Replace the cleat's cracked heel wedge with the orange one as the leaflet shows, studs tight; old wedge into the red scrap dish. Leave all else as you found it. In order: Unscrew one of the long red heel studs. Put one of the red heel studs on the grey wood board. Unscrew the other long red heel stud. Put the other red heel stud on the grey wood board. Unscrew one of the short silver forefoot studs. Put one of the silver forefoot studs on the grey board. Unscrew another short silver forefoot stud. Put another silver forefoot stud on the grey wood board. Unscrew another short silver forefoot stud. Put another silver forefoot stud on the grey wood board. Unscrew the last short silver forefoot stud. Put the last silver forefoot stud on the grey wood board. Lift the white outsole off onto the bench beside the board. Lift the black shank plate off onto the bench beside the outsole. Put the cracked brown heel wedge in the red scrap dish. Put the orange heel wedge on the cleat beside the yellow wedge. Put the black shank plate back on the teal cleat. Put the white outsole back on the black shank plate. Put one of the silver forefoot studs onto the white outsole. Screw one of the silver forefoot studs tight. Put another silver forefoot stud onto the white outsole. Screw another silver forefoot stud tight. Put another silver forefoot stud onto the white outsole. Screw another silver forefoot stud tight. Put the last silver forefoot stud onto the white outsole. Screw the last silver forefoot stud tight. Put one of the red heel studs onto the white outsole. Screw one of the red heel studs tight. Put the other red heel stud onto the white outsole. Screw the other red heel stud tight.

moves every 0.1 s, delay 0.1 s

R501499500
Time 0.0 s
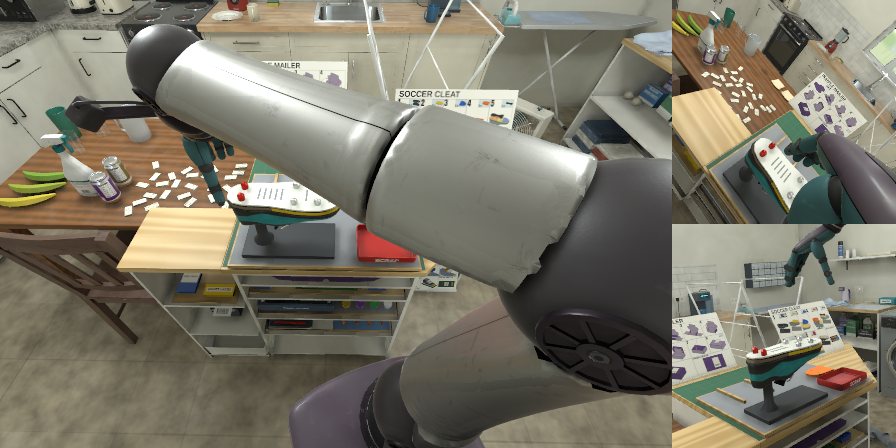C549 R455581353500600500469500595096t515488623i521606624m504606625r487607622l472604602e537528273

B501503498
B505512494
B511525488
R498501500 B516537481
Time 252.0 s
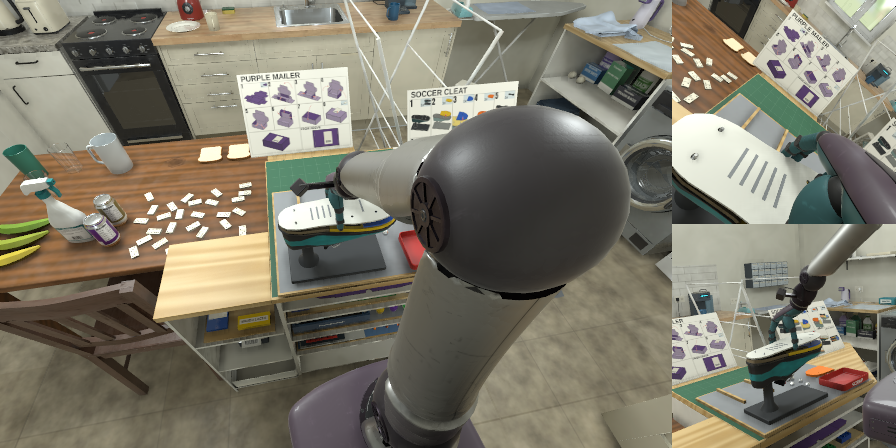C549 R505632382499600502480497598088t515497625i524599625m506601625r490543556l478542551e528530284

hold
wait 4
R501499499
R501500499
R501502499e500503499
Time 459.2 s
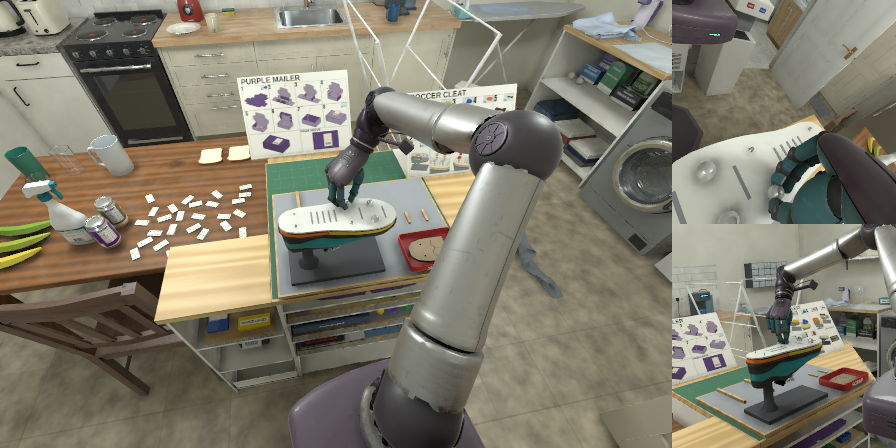C549 R511634390501600500417501444011t514533624i524559625m506558625r490541561l479540556e559556332

R500499499500570501500t502512496i499494498m500497498r500501497l500501498
R500499498501571501500l500501498
R500499498501571500500r500501497l500501498
R500499498501571500500t503512497l500501498
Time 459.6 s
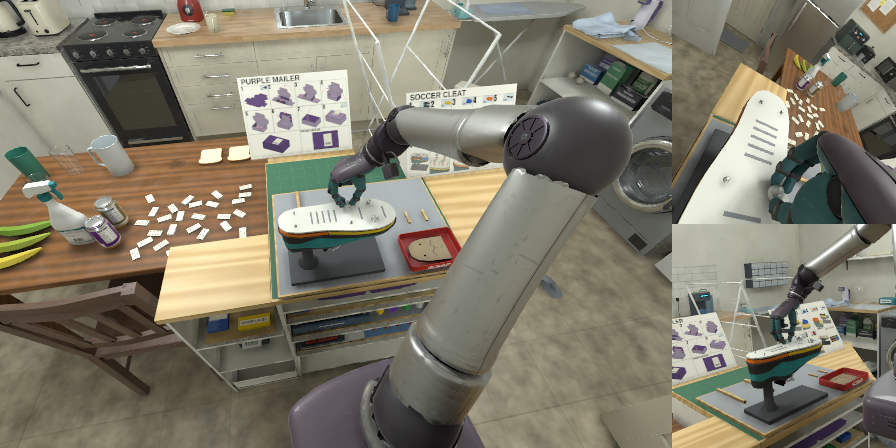C549 R511634390500600499402501519010t514533624i524558625m507558624r490541558l478541553e559543315

R500499498501567500500
R500499498501558500500t504512497m499496499r500501499
R500499498501549500500
R500500498501542500500
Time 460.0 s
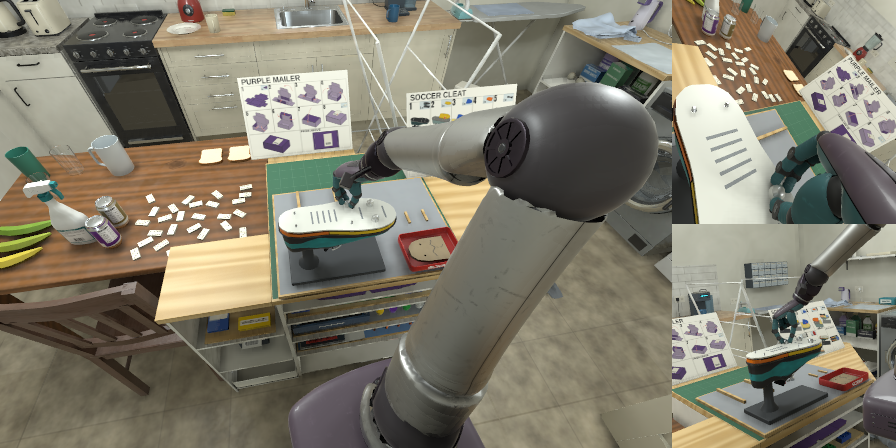C549 R512634390501600499439501580010t513533624i524558625m506558625r490542556l478542551e546533301

R500499499501538500500
R499499499501535500500
R499499499501532500500
R499499499501531499500
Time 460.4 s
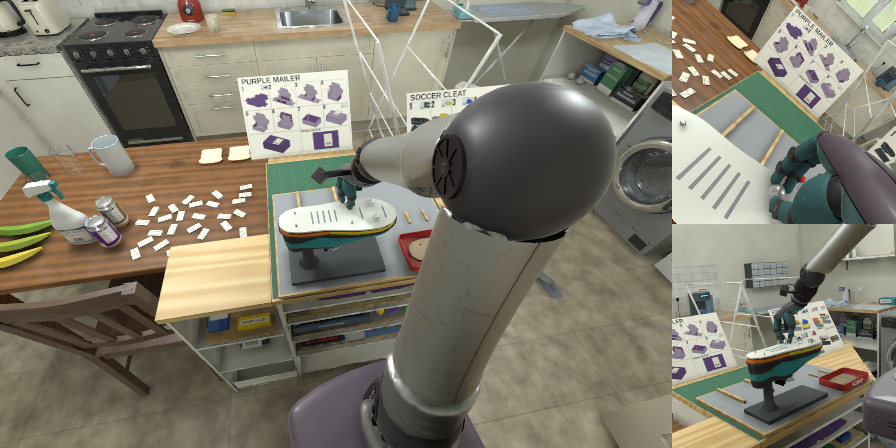C549 R512634390500600499478501598010t514534624i524559625m506558625r490542556l478542551e534530294

R499499499501532499500
R499499499500535499500t505510497i498493498r499501499
R500499499500538499500
R500499499501541498500
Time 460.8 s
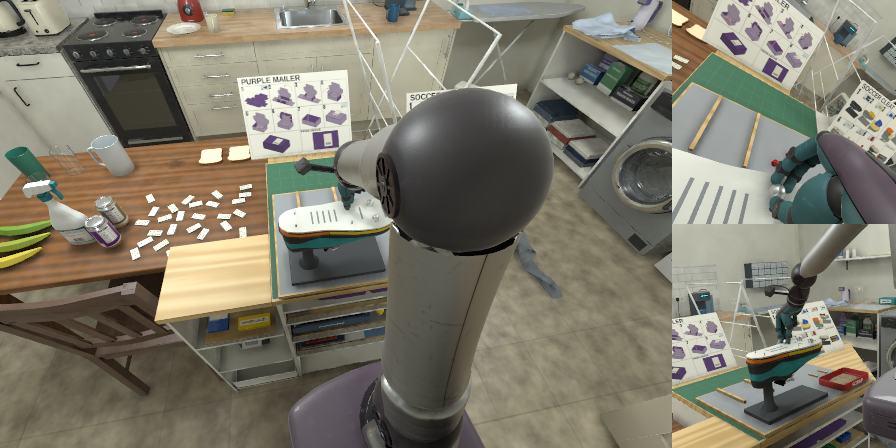C549 R512634390499600499515501599010t515534624i524559625m506558625r490543556l478542551e524530292

R500499499501548498500
R500499500501557498500
R500499500500565498500e457518527
R500499499500569498500t501510498m500496498
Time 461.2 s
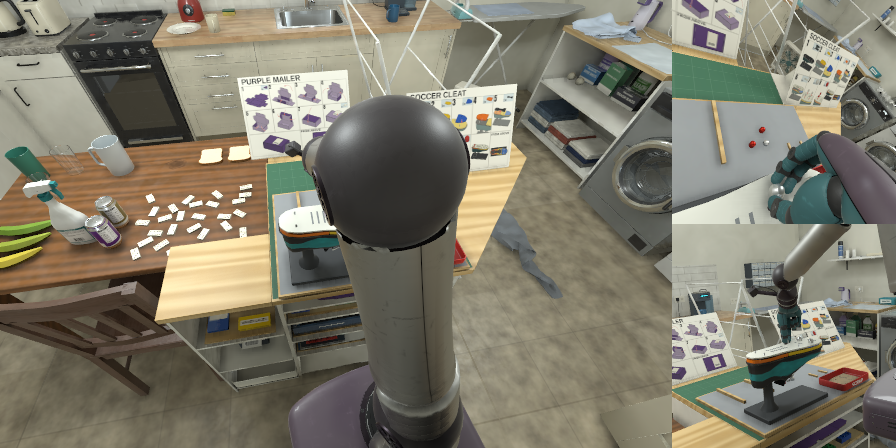C549 R512634390499600500565501576010t516534624i524559626m506558625r489543556l478542551e513532294

R500499499500570498500
R500499499500571499500
R499499499499571499500
R499499499499571499500
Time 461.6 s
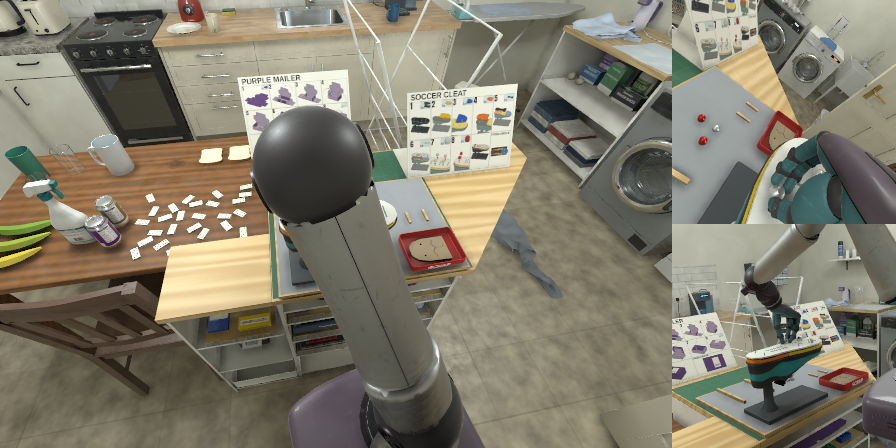C549 R512634390499600501600501507010t515534625i524559626m506558625r489543556l478542551e500540305

R499500499499570500500
R500500499499568500500
R500499498498552500500
R500499498498531500500
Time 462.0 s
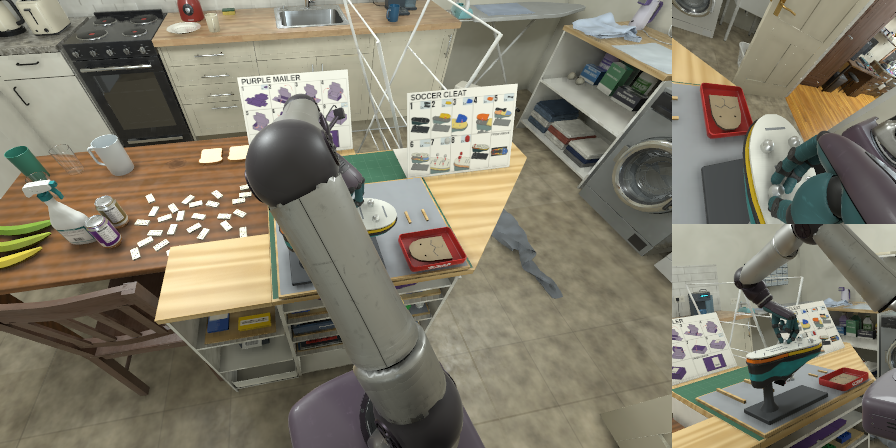C549 R512634390500600502576501435010t515534625i524559626m506558625r489543556l478542551e493552320

hold
hold
hold
hold
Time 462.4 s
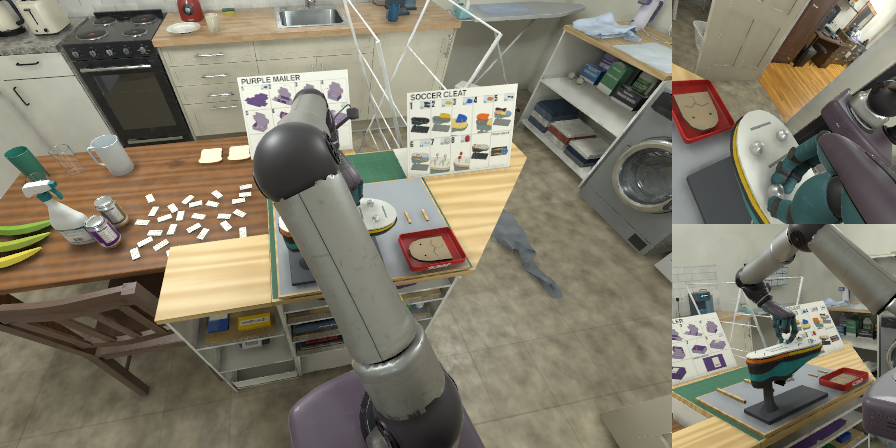C549 R511634390500600500563500422010t516534625i524559626m506557624r489543556l478542551e493555325

R501499499t500507498i499496499m500498499
R501498500500499500500t500501500i500499500m500499500
R501498500500494500500t500498500i500502500m500502500
R501498499500486500500t500496500i500504500m500504500
R501499499500468500500t500495500i500505500m500506500r500499501l500499501
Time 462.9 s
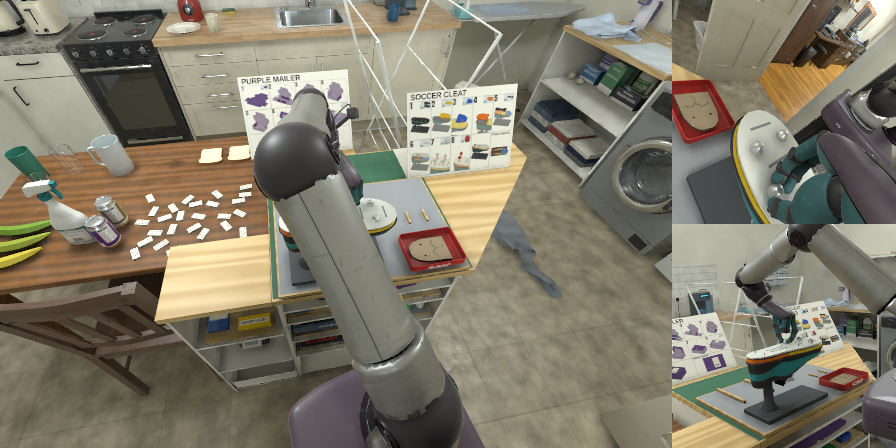C549 R512633390500600500564500423012t516533625i524561626m505558625r489543556l478542551e493555325

R501499499500451500500i500504499m500506500l500500503
R501499499500438500500t500498500m501503501r500498506l501498505
R501499499500432500500r500499504l501499503e516465454
R501499499500429499500t500500499l501498504
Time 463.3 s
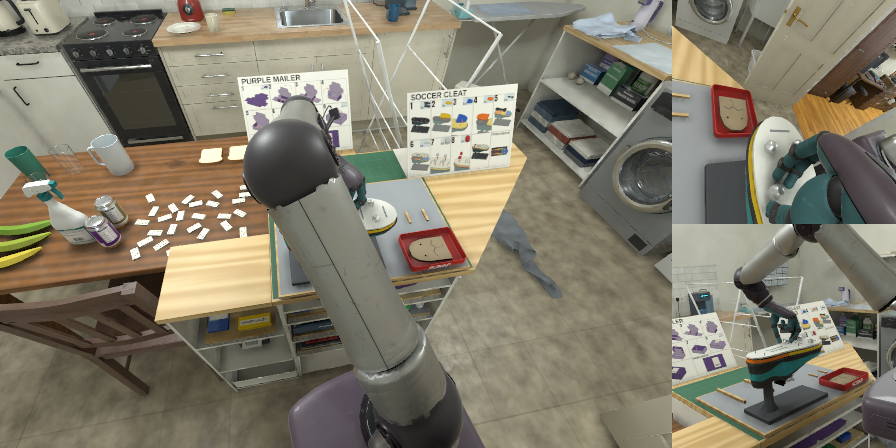C549 R512633390500600500591500458022t515528625i524565625m506565625r490542558l478541554e493549317

R500499499500428499500r500499505
R500499499500428499500l501499503
R499499499500428500500i500499500r500499504
R500500499500429500500r500500502l500500502
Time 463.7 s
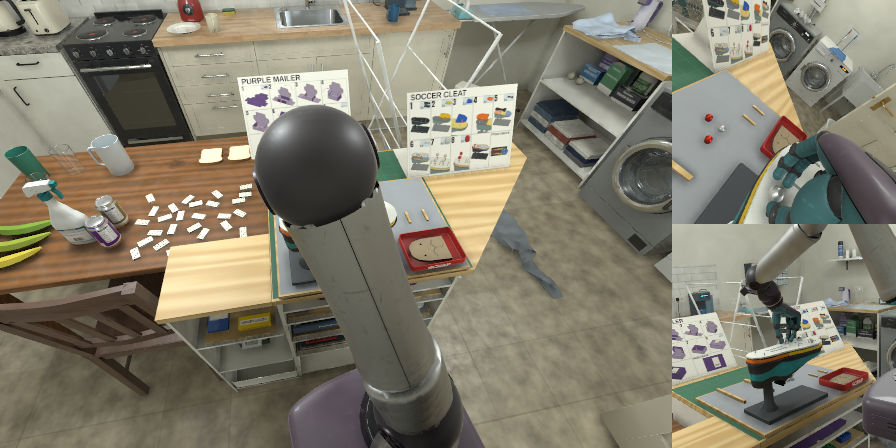C549 R512633390500600500594500535022t516528624i524565625m507564626r490540564l479539558e503538302

R500499498501431500500
R501499498501440500500
R501498498501450500500
R501498499501459501500
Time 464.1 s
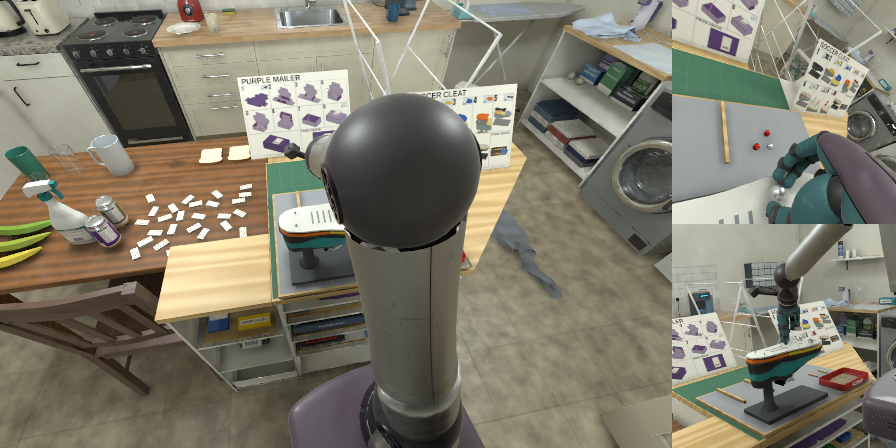C549 R511634390500600498543501590021t516528624i524565625m507564626r490540566l478539560e517531293

R501499500501463501500
R502499500501465501500
R502498500502467500500
R502498500501468500500
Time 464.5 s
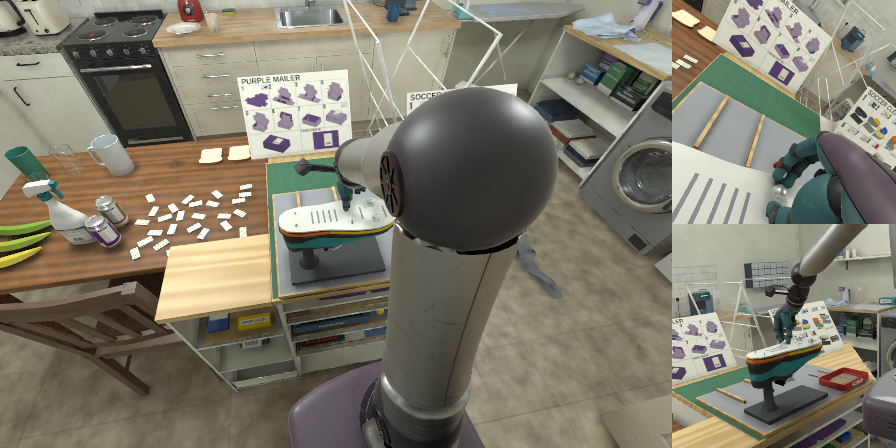C549 R511634390500600498500502600021t516528624i524565625m507564626r490540566l478539560e526530292

R502498500501468501500
R501499500500464501500
R501498500501458501500
R500498500501453501500
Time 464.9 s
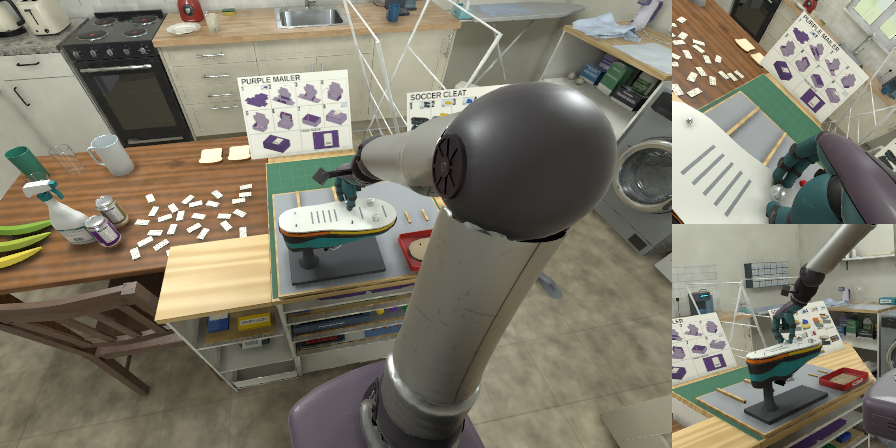C549 R512634390501600499464501593021t516528624i524565625m507564626r490540566l478539560e535531295

R500498500501445501500e547516531
R500498500500438502500
R501498500500433502500
R502499499500430501500
